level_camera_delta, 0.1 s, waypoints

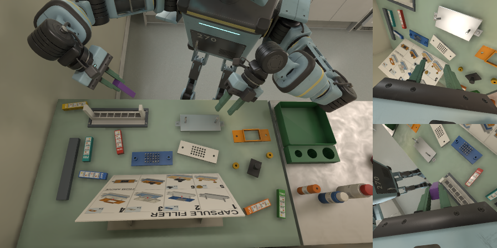R -191 527 372, 49 87 5, -45 31 -84, 19. L 164 570 314, -45 82 -36, 87 49 1, 46. Base. Camera 799, 5 91 41, 100 -6 0

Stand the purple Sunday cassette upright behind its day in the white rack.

R420500500486475512495 L550520450523455511500 B500500499
